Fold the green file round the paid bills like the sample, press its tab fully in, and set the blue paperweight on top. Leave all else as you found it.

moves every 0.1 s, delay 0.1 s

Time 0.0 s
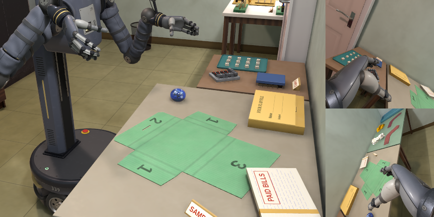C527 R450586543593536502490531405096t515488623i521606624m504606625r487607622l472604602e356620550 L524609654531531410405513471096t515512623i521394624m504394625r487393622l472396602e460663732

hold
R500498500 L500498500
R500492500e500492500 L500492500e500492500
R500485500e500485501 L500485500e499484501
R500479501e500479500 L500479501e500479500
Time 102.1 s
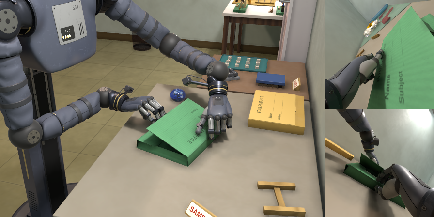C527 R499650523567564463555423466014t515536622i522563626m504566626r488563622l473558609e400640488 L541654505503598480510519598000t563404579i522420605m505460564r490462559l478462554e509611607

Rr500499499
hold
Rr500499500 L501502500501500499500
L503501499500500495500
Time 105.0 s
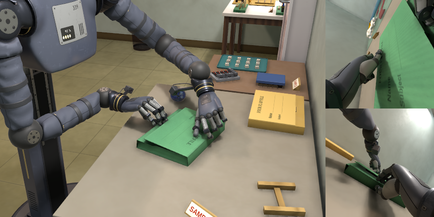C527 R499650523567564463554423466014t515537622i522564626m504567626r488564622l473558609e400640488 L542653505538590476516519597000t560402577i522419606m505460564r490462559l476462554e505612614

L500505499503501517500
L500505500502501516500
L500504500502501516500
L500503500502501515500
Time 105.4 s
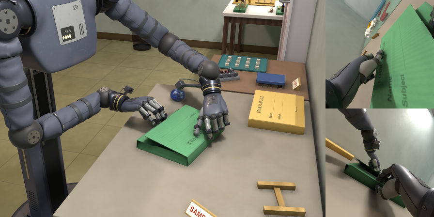C527 R499650523567564463555423466014t515537622i522564626m504567626r488564622l473558609e400640488 L541654505515597479512519597000t564405579i522419605m505460564r490462559l476462554e508610610

L502503498501501510500
L503502498
L502502499
hold
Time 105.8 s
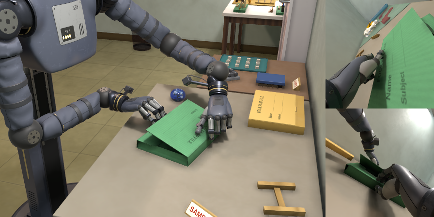C527 R499650523567564463555423466014t515537622i522564626m504567626r488564622l473558609e400640488 L541654505503598481510519598000t564405580i522420605m505460564r490462559l476462554e509610608

R502501499500500500500 L502501499
hold
L501501500
Rr500499500
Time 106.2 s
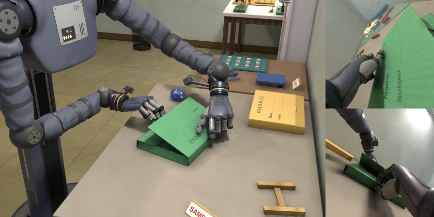C527 R499649523567563462554423466013t515535623i521562626m504564626r488562622l473558609e400640488 L541655505503598481510519598000t564405580i522420605m505460564r490462559l476462554e509610607

hold
R501506499 L500501500500500500500
R501512498r500499500
R501516496 L501501499
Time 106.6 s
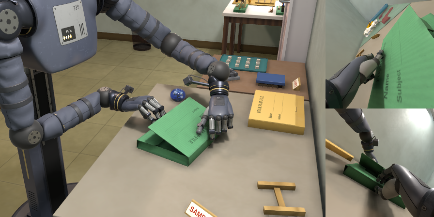C527 R499650523568563462554423466013t515535623i521562626m504565626r488562622l473558609e400640488 L541654505503598481510519598000t564405580i522420605m505460564r490462559l476462554e509610607

R501516496 L501502499500500500500
R502515496
Rr500498499 L501502499500500500500
hold
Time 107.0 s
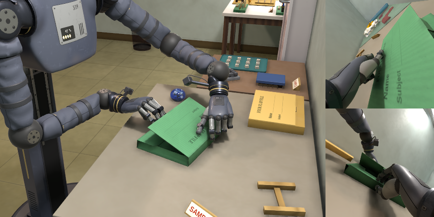C527 R499650523569562462552422467013t515537622i522564626m504567626r488564622l473558609e400640488 L541654505503598481510519598000t564405580i522420605m505460564r490462559l476462554e509610607

L501501500
Rr500498499 L502501500500500500500
L503501499500500499500
Rr500499500 L504501498500500498500
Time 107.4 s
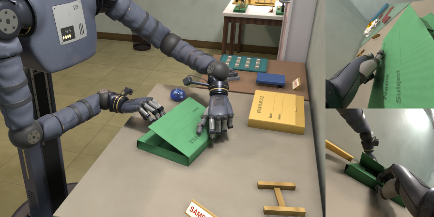C527 R499650523569562462552422467014t515537622i522564626m504567626r488564622l473558609e400640488 L542654505504598481510519598000t564405579i522420605m505460564r490462559l476462554e509610607

L504502497
L504502497500500499500
L504501498500500495500
L502501499499500491500
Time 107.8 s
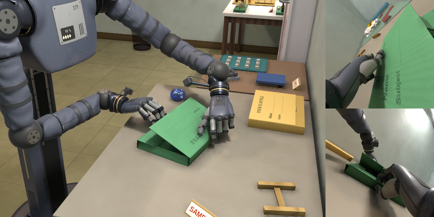C527 R499650523569562462552421467014t515538622i522565626m504567626r488564622l473558609e400640488 L543654504509598480511519598000t564405579i523421605m505460564r490462559l476462554e509610607

L501501500499500490500
L502501500499500490500
L502501499500500491500
L501502499500500492500
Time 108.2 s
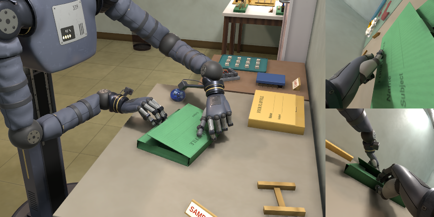C527 R499650523569562462552421467014t515538622i522565626m504568626r488564622l473558609e400640488 L544654504523595479513519597000t564404579i523421605m505460564r490462559l476462554e508611610

L500502500500501493500
L500502500500501494500
L500502501500500495500
L499502501500500496500
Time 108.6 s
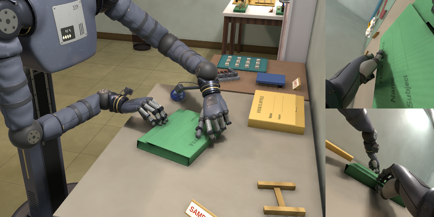C527 R499650523569562462552421467014t515538622i522565626m504568626r488564622l473558609e400640488 L543653504532592478515518597000t563404579i522421605m505460564r490462559l476462554e507612612

L498502501500500497500
L498502501500500498500t502502501
Lt503502501
hold
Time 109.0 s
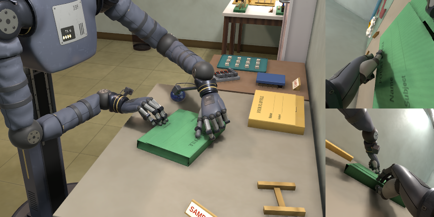C527 R499650523569562462552421467014t515538622i522565626m504568626r488564622l473558609e400640488 L543653505535591477515518597000t562404579i522420606m505460564r490462559l476462554e506612613

hold
L502497498
L504491496
L499486492501504505500
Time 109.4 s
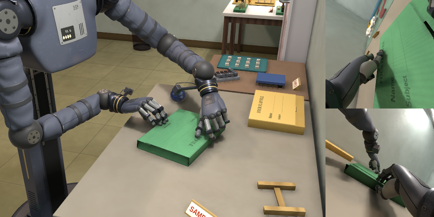C527 R499650523569562462552421467014t515538622i522565626m504568626r488564622l473558609e400640488 L544651504535591478515518597000t564405580i523421605m505460564r490462559l476462554e507612612

L491485489503507510500
L489490489503507510500
L494496494
hold
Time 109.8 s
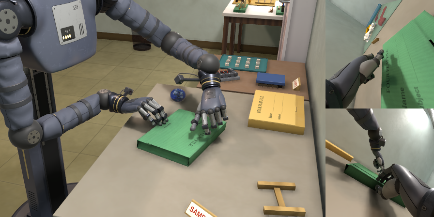C527 R499650523569562462552421467014t515538622i522565626m504568626r488564622l473558609e400640488 L539647501522595479521517596000t565406580i523421605m505460564r490462559l476462554e510609608

hold
R502501499500500500500
hold
Rm500495498r500499499
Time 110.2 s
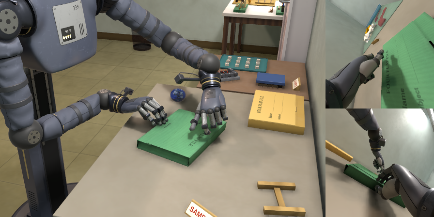C527 R499650523569561461552421467013t515536622i522562626m504565626r488563622l473558609e400640488 L539647500522595479521517596000t565406580i523421605m505460564r490462559l476462554e510609608

R500503500m500495498r500499500
hold
L499500499
R499508499r500499500 L481498489502506505500
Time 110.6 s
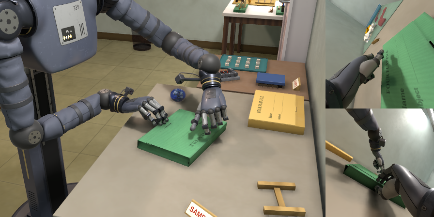C527 R499650523569561462552421467013t515536623i522562626m503564626r488563622l473558609e400640488 L539647500522595479521517596000t565406580i523421605m505460564r490462559l476462554e510609608

R499513497 L456495475505513512500
R499515497 L447495469506515513500
L452499472505513510500
L457501475504512508500
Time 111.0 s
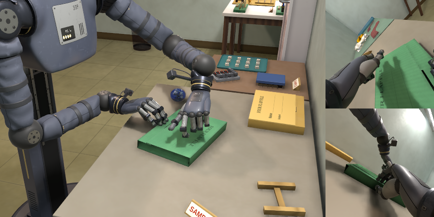C527 R499650523570560462550420468014t515537622i522565626m504567626r488565622l473558609e400640488 L517645490503599484538514592000t565406580i523421605m505460564r490462559l476462554e512610595

L458501477504511508500
L471500483503507506500
L489501493501503502500
hold
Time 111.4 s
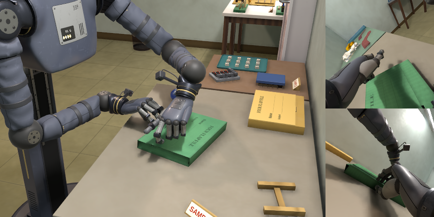C527 R499650523571559461550420468014t515537622i522565626m504567626r488565622l473558609e400640488 L504645483494599488547513587000t565406580i523421605m505460564r490462559l476462554e511611586

hold
Lm500503504r500503504l501503504
Lm501500510r500500510l500500508
Lm501499510r500500510l500499508
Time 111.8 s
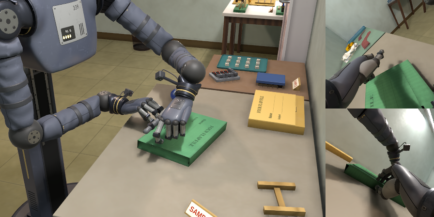C527 R499650523570559461550420468014t515537622i522565626m503567626r488565622l473558609e400640488 L504645483494599488547514587000t565406580i523421605m505462567r490464561l477464557e511611586

Lm500498511r499499511l498499509
Lm499497511r498497511l497499509
Lm499496511r498497511l497498509
Lm500494511r499495511l498496509
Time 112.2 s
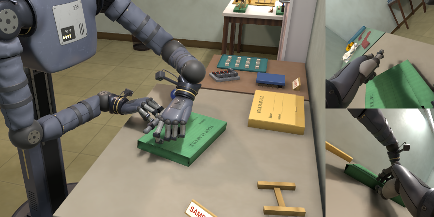C527 R499650523570559461550420468014t515537622i522565626m503567626r488565622l473558609e400640488 L504645483494599488547514587000t565406580i523421605m505458584r488461578l474462570e511611586

Lm500493511r500494511l499495509
Lm500492511r500493510l499494509
Lm500491510r500492510l499493508
Lm500490510r500491510l497493508
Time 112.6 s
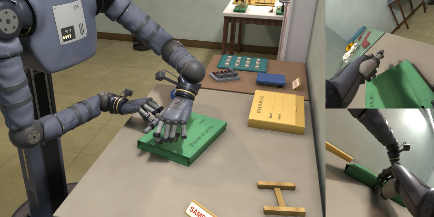C527 R499650523570559461550420468014t515537622i522565626m503567626r488565622l473558609e400640488 L504645483494599488547514587000t565406580i523421605m505448598r488453592l472455582e511611586

Lm500489509r500490509l497492507
Lm500488508r500489508l499491506
Lm500487507r500488508l500489506
Lm500486507r499487507l500489505
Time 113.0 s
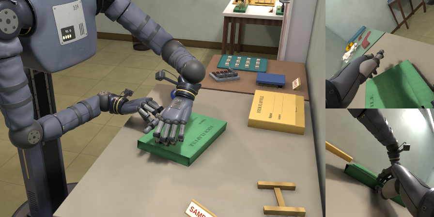C527 R499650523570559461550420468014t515537622i522565626m503567626r488565622l473558609e400640488 L504645483494599488547514587000t565406580i523421605m505433609r488439604l470444591e511611586

Lm500485505r499486506l499488505
Lm500484504r499485505l499488504
Lm499484503r499485503l498487503
Lm499483502r499484502l498487501
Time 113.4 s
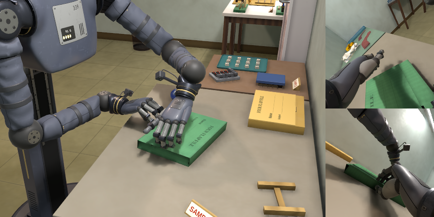C527 R499650523570559461550420468014t515537622i522565626m503567626r488565622l473558609e400640488 L504645483494599488547514587000t565406580i523421605m505413616r487420611l469428597e511611586

Lm500483500r499484501l498486500
Lm500483499r499483500l498486499
Lm500482497r499483498l498486498
L501502499m500486498r499484497l498488498
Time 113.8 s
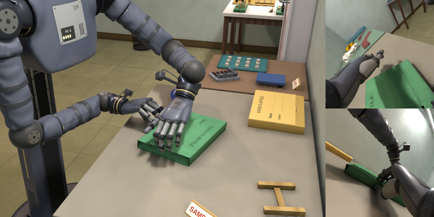C527 R499650523570559461550420468014t515537622i522565626m503567626r488565622l473558609e400640488 L504645483494599488547514587000t565406580i523421605m505390616r486399612l467409597e511611586

L501508499m500490499r499487498l498491498
L500514499500500501500m500493500r499491499l498493499
L500517499m500493500r500493499l499495499
L500518499m500494500r500494499l499495500
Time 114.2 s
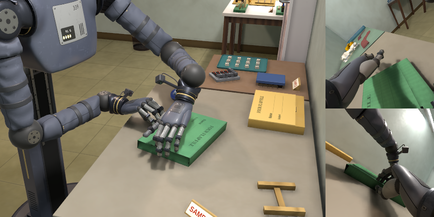C527 R499650523570559461550420468014t515537622i522565626m503567626r488565622l473558609e400640488 L504650483493599488547514587000t565406580i523421605m505378615r485384610l464399595e510613586

L501518500m500494499r500494499l499495500
L503516502m500494499r499495500l499496499
L504510505m500494499r499495499l499495498
L506505507m500494499r499495499l499495498
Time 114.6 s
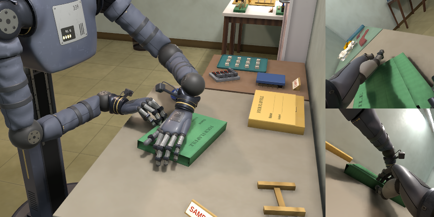C527 R499650523570559461550420468014t515537622i522565626m503567626r488565622l473558609e400640488 L505656484493599488547514587000t565406580i523421605m504369614r484376609l463392594e508615587

L506502507m500494499r500494498l499496499
L505501506m500494498r500495498l499496499
L504499504m500494498r500495498l499496498
L503496502m500494497r500495498l499495498
